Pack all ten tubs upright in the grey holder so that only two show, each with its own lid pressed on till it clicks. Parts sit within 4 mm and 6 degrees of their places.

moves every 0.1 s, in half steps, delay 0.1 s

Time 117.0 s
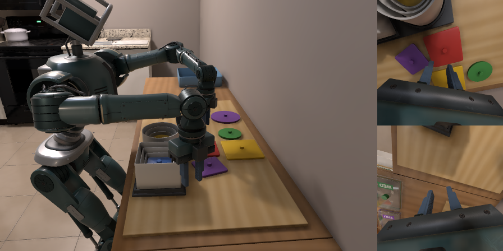C525 R502613403500600500583500555033e428558393 L519624516498600499541502591032e486562582

L571510585500486500500e498510535
L573510586500486500500e496510531
L573510586500488500500e497512524
L572512587502488499500e499514516
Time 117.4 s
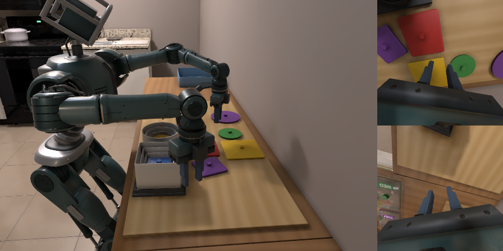C525 R502613404500600500583500555033e428558393 L534626534499600498532502595032e486564590

L570516583502488499500
L562532572500488500500
L550548558500490500500
L528550533
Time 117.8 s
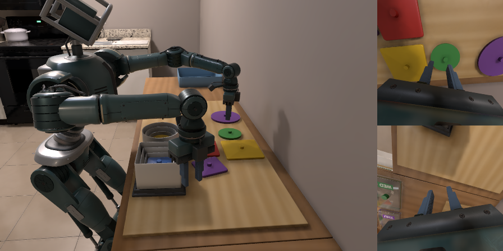C525 R502613404500600500583500555033e428558393 L548631550498600498524502597032e486569592

L512540514
L504524503
hold
hold
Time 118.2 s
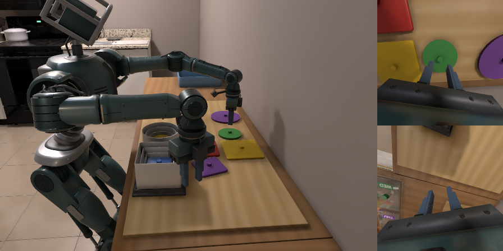C525 R502613403500600500583500555033e428558393 L550638553499600498522502597032e486574591

hold
L499526498
L499550498
L499556498
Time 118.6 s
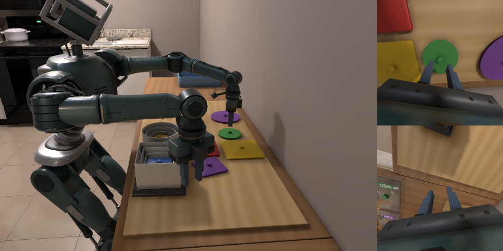C525 R502613403500600500583500555033e428558393 L550642553499600499522502597032e486575591

L499544498e500516496
L499528498
L500516500500498500476
L501508502
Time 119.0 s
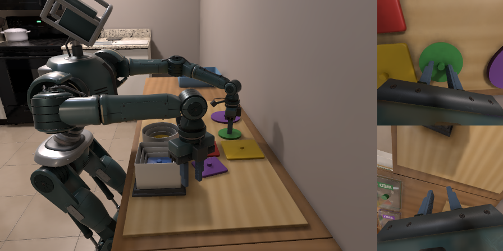C525 R502613403500600500583500555033e428558393 L550650553499600499522502597032e487579590

hold
L500502500
hold
hold
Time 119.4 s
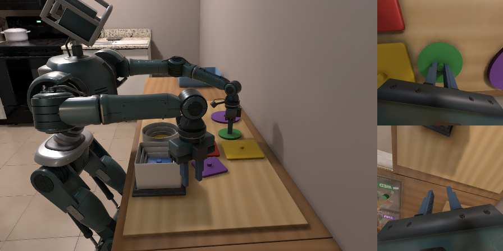C525 R502613403500600500583500555033e428558393 L550651553499600499521502598016e487580590

L496470497
R502502504 L489438492
R506506524 L470414482
R512514550e519490511 L445416468e487442531
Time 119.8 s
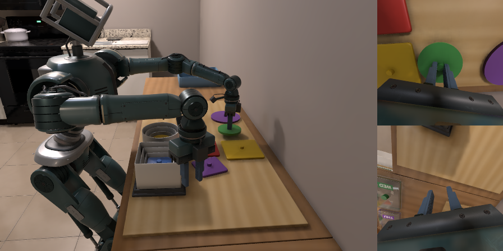C525 R502613404500600500583500555033e428558393 L548642552499600499522502598016e486576591

R519520576 L426428457
R521524593 L414442450
R522526599 L405456446
R524526600 L403464442
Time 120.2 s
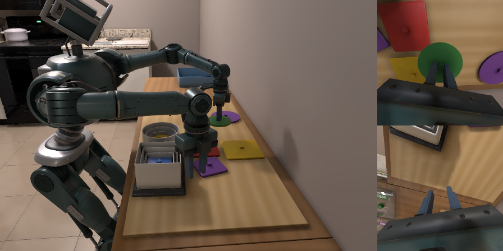C525 R506618420500600500583500555033e434557396 L533628543499600499522501598016e484566598

R524526600e552494541 L400466441e494468501
R523528601e555494546 L400466441e495464494
R523526601e554498549 L400466441
R525526602e554500553 L401468438
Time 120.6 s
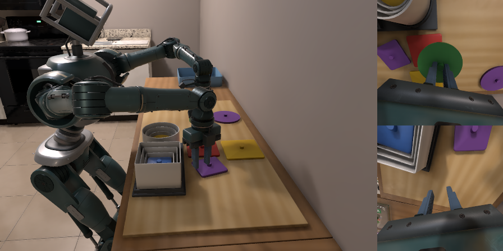C525 R510623438500600499583501555033e445556404 L515622532499600499522501598016e482559599

R524526600e553506556 L401468438
R523526598e553510560 L403466442
R524528600e553512567 L400466441
R523526598 L403470442
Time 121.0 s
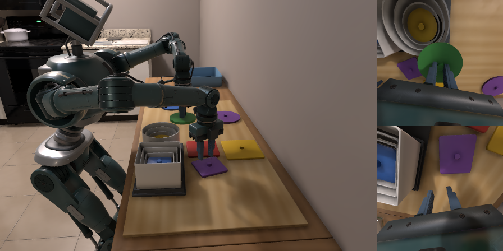C525 R515628459500600499583501555033e456557416 L494615520499600500522501598016e482553593

R521528588 L409486446
R517528577 L419504452
R513530552 L448524468
R508528529 L475532486
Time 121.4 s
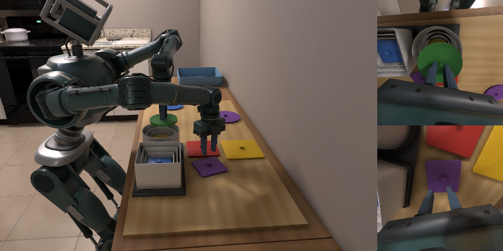C525 R519634478500600499583501555033e465560430 L475612509499600500522500598016e482548583

R504518512 L494524496
hold
hold
hold
R500526500 L503526501e503504496
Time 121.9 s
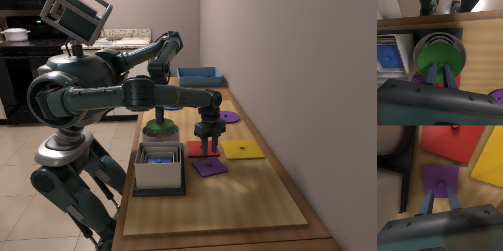C525 R521638482500600499583500555033e467563434 L472616507498600500522500598016e483550580

R500550500 L503548501
R500558500 L502554499
R500544500 L502544499
R500528500 L500534500
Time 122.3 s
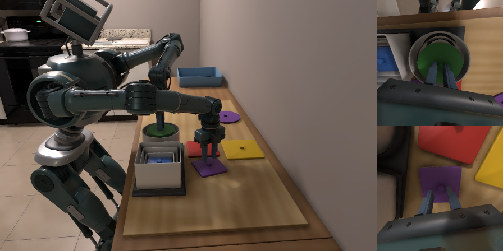C525 R521644482500600499583500555033e468567434 L473623507498600500522500598016e484553579

R500516500500500500476 L498528501
R502508499 L500526500
R500504500 L500526500
L501522502
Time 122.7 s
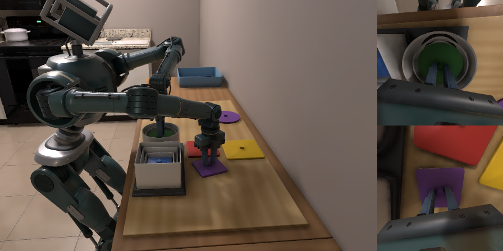C525 R521650482500600499583500555021e469569435 L473630507498600500522500598016e485556578

hold
L501510502
L500502500
hold
L500502500
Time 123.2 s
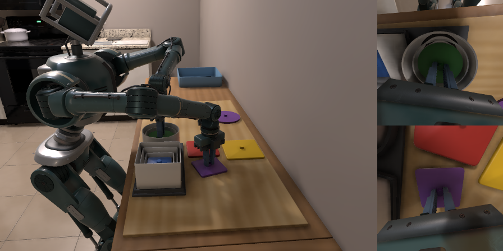C525 R520650482500600500583500555017e469569435 L473630507499600500522500598016e485556578

hold
hold
L500502500500500500513
hold
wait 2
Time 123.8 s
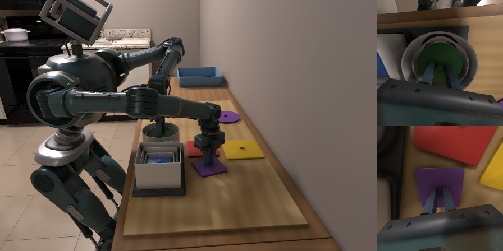C525 R521650482500600500583500556017e469569435 L472631507499600500522500598029e485556578

R500488500
R499462498
R497430499500502500500 L501482502
R492406497 L501454502
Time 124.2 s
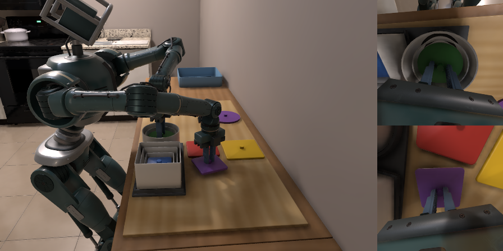C525 R520645482500600499583500555017e468568434 L473630507498600500522500598029e485556578

R483396493500504500500e477436481 L504440521
R473394487500506500500 L507446553e482470561
R457406482498510501500 L509468588500500500503e478482592
R439418473499514503500 L511492605e475502609
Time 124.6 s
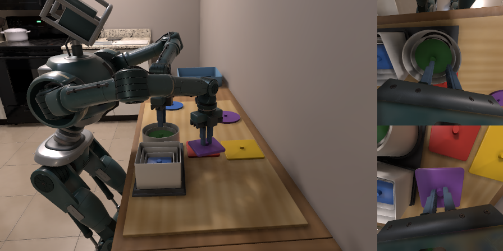C525 R516624480501600499585500552017e464556430 L473619514499600500522501598030e483551585

R422440466501516502500 L511510613e467514616
R409462459501518502500 L512516615
R400484455501522502500 L512514615
R398498454499522503500 L510514616
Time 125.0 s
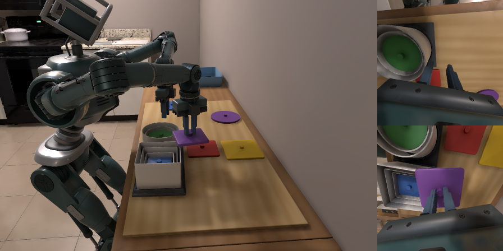C525 R499613473500600500591500542017e453546418 L476621538499600499522501598032e476553609

R403508455499522503500 L509514614
R410510461498520501500 L509514614
R427514468500516500500e447504458 L508514617
R450518476501510502500 L507514618
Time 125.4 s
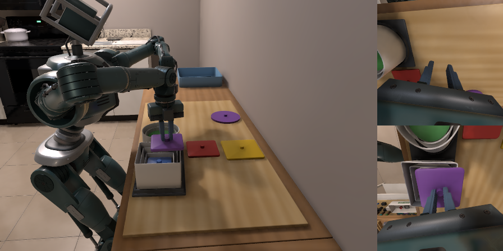C525 R480614464501600499596500528017e439546404 L477624561499600499522502598032e461561632

R473516487499506503500 L506514616
R488510495 L506516616
L504514617
L502514618
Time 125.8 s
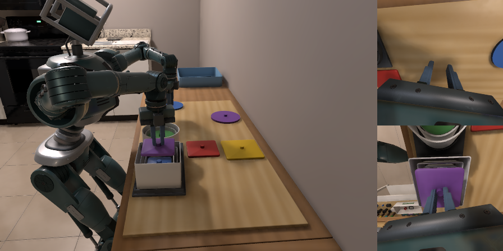C525 R475616461500600499597501524017e434547400 L478627585499600498522502598032e438572646

L501514616
L502514618e413542511
L501514616
L499514617
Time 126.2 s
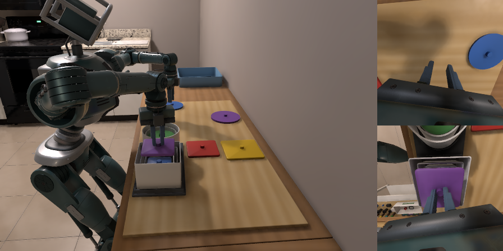C525 R475616461499600499597501524017e435547400 L478630609499600498522502598032e418581651

L498514618
L500514619
L500514614e467516497
L500516606e480514497
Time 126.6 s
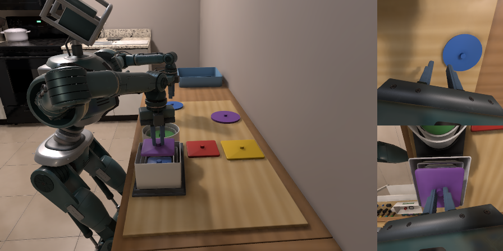C525 R475616461500600499597501524017e435547400 L477633633500600498522502598032e406586651

L501520585e486506498
L500526556e493500499
L500524527e497504499
L501512511e500500500
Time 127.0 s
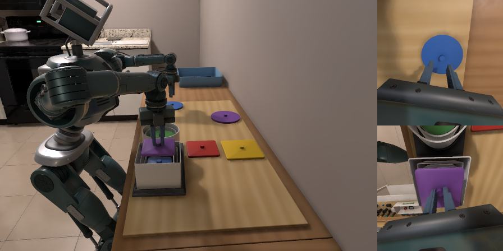C525 R475616462500600499597501524017e435547400 L477637648500600498522502598032e403587651

hold
hold
hold
R500524500 L500526500
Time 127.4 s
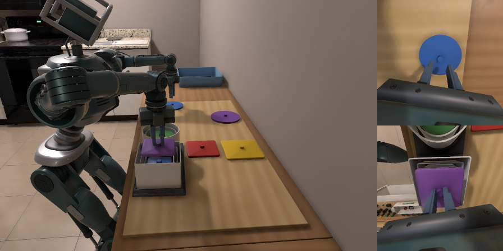C525 R475616461499600499597501524017e435547401 L477638649500600498522502598032e402588651

R500548500502500499500 L500550500
R500556500 L498556501
R500544500 L500544500
R500532500 L500528500e502506499
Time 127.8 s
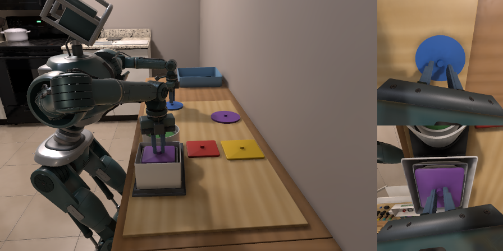C525 R475625461500600500597500524017e436550400 L477647649500600499522501598032e402587651

R500528500 L500516500500502500476
R500528500 L500508500
R500526500 L500506500500500500500
R500522500e506502504
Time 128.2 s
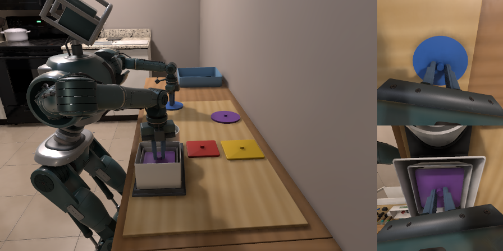C525 R475630462500600500597500524017e438553400 L477651649500600498522502597019e403588651

R499520498
R499512498
R499504498
R499502498
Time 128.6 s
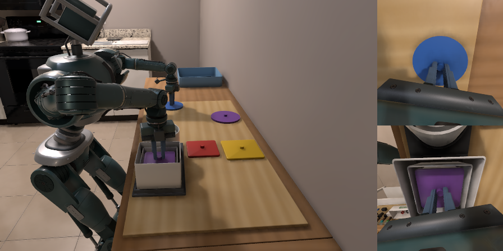C525 R475630462501600500597499524017e438552401 L477651649500600499522501598016e403587651

hold
hold
R500502500498500501513 L501474488
L501450472
L502446438
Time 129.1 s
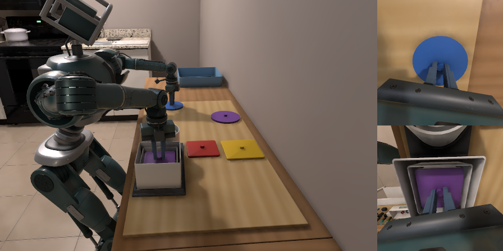C525 R475630462500600500597500524020e438552401 L477649648500600499522501598016e403588651

R499494498 L503456409
R500470500 L502464391e524496503
R506444499 L502470386
R534434501500492500500 L501472387
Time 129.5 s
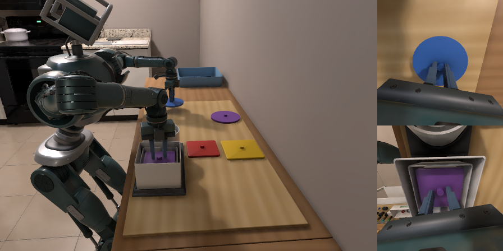C525 R475629461500600499597500524030e438551401 L478640634500600499522501597016e405586651

R568440501500482500503 L501472387
R594460503501474502500e542488537 L503474388
R607478503501470502500e552496545 L504474385
R605490502500470500500e553502547 L502472386
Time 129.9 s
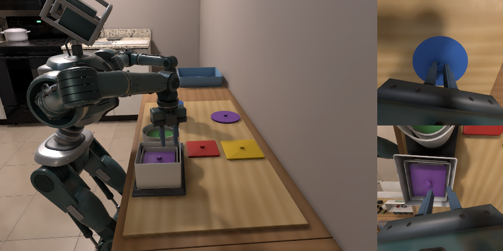C525 R487616462500600500594500535033e441548405 L478633608499600500522501597016e417581651

R596492503499472498500 L500470386
R575492502499478498500 L498470386
R552496500499486498500 L499472388e601442455
R527498500 L498472386
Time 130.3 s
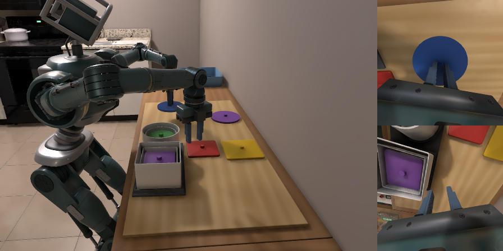C525 R507614463499600500585501552033e451549414 L478627585499600500522500597016e437572647

R509500500501498497500 L497470385
L494472384
R500502500500500500500 L495472386
R500500500 L493472386e577448400
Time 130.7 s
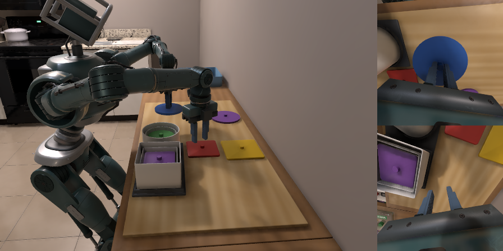C525 R510613463500600500584500555033e452550415 L477621561499600500522500597016e458560633

L492470385e567448394
L491470386e557456392
L491472386e547464390
L489472387e536468387
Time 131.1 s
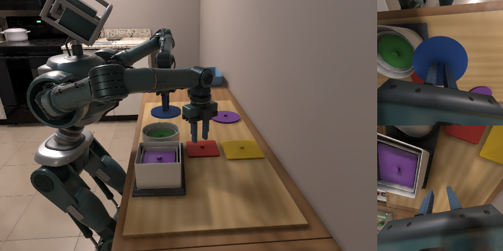C525 R510613463500600500584500555033e453549416 L475615538499600501522500597016e473550611

L489474387e528474389
L490490397e521486397
L492508410e516498409
L495526442
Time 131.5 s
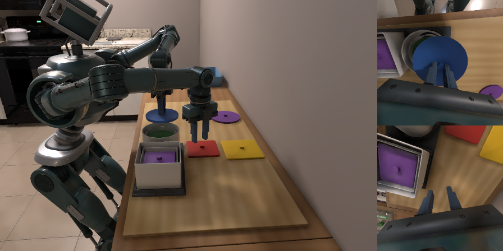C525 R510613463500600499584500555033e453549416 L473611515498600501522500597016e480544588

L499532471
L501524493
hold
hold
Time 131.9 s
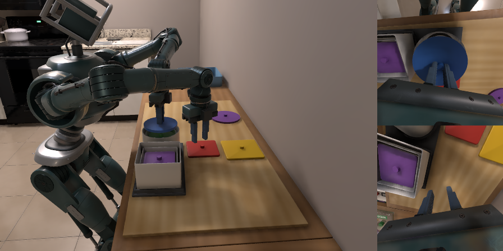C525 R510613463500600500584500555033e453550416 L473616507498600500522500598016e482547580

hold
L501514502
L502530504
L499534503
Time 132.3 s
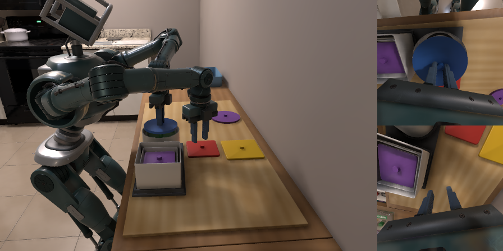C525 R510613463500600500584500555033e453550416 L473618507499600500522500598016e482547580

L498528501
L500524500
L500524500
L500528500
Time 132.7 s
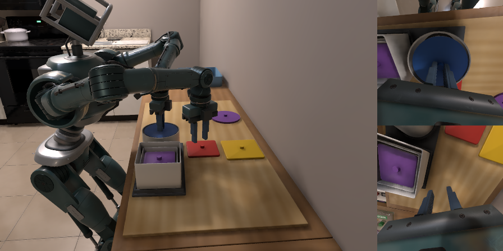C525 R510613463500600500584500555033e453550416 L473624507499600500522500598016e483550579

L500530500
L500524500
L501520502500500500500
L501512502
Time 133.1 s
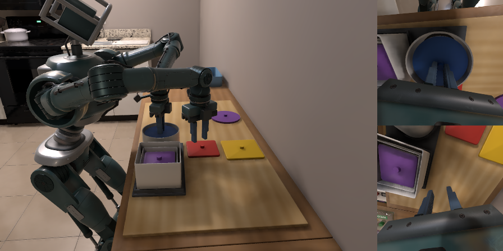C525 R510613463500600499584500555033e453549416 L473626507499600500522500598016e484552578

L501502502e497494499
L501500502
hold
hold
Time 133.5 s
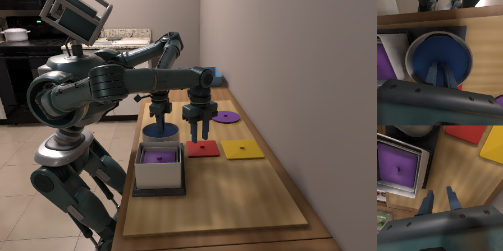C525 R510613463500600500584500555033e453550416 L473626507499600500522500598016e483551578

hold
L500500500500500500513
hold
hold
hold
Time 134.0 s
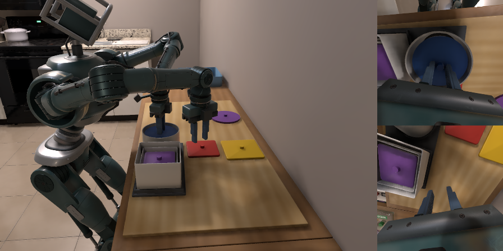C525 R510613463500600500584500555033e453549416 L473626507499600500522500598029e484551578

L500496500
L505474504
L512452514
L532458540
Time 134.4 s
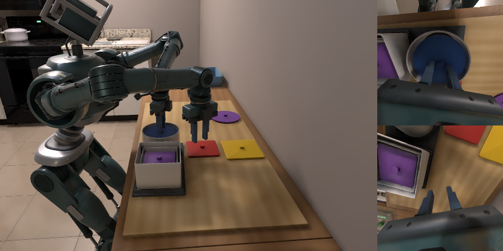C525 R510613463500600500584500555033e453549416 L473623508499600500522500598029e483550579

L555478568500500500503
L568498584
R500502504 L573506589
R503510523 L572510587e479516578
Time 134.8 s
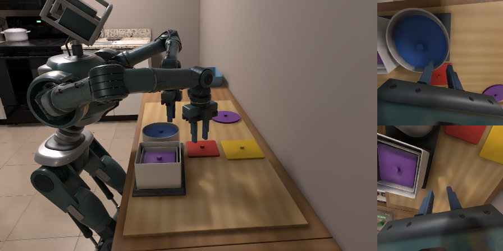C525 R510613463500600500584500555033e453549415 L484619522499600499522501598032e481550593

R506518546 L573510589
R508528572 L572510587
R509532588 L569510586
R511536596 L572510587
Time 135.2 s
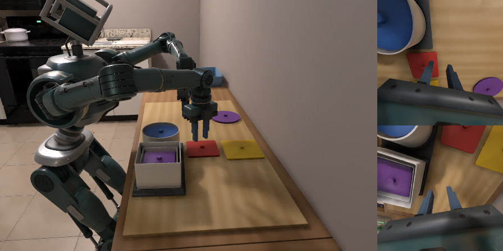C525 R511618474500600499584501555033e457550421 L499621540499600499522501597032e476554609

R511536596 L572510587e480516540
R509536597 L571510585e482512531
R509536597 L572510587502500499500
R509536597 L569510586
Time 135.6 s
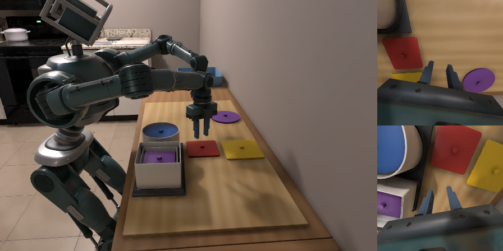C525 R513625494500600499584501555033e466554436 L514623558499600499522502597032e472558618

R510538594e525524584 L569510586
R510538585e519524580 L572510587
R508536572 L572510587
R505534549 L571510585
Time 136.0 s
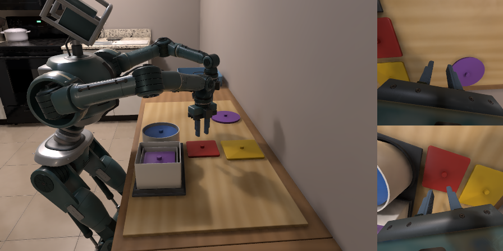C525 R515633513500600499584501555033e471559453 L529625576499600499522502597032e470562622

R503530528 L571508585e513508486
R503518510 L571510585
R501506502 L569516582
L559532571
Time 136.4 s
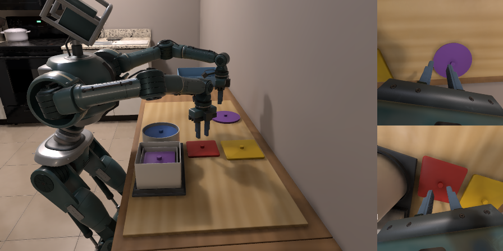C525 R516638518500600499584500555033e472564460 L543627594499600498522502597032e472565620

L547546557
L528550533
L513542511
L505524502
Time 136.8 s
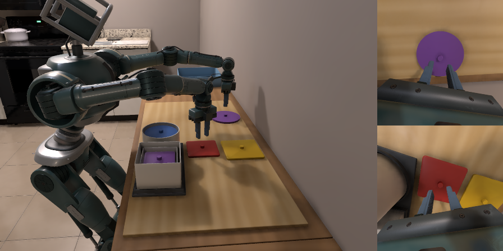C525 R516638518500600499584500555033e472564460 L551636605499600498522502598032e477572614

hold
hold
hold
R500526500
R500550500
